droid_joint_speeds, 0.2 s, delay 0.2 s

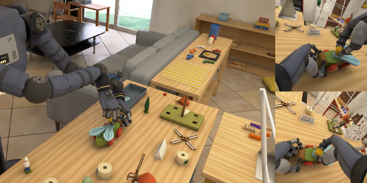R joints 75 -11 -91 66 41 -100 111, 558 106 94, -1 0 -100, 81 -58 -1, 23, tips 18 26 124, 24 65 126, 5 63 125, -11 43 56, -22 42 51. L joints 18 30 -17 83 82 -52 6, 565 161 27, -10 -79 -60, -99 13 0, 27, tips 16 -19 107, 16 -76 107, 6 -45 63, -10 -43 56, -22 -42 51. Torso joints 700. Camera 912 -781 781, -24 84 -49, 94 33 11

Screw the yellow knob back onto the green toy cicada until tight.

[0.00, 0.00, 0.00, 0.01, 0.00, 0.00, 0.00, 0.69, 0.000, -0.016, 0.001, 0.002, 0.016, 0.000, -0.001, 0.016, 0.001, 0.000, 0.000, 0.000, 0.000, 0.000, 0.000, 0.00, 0.00, 0.00, 0.00, 0.00, 0.00, 0.00, 0.88, 0.000, 0.000, 0.000, 0.000, 0.000, 0.000, 0.000, 0.000, 0.000, 0.000, 0.000, 0.000, 0.000, 0.000, 0.000, 0.000]
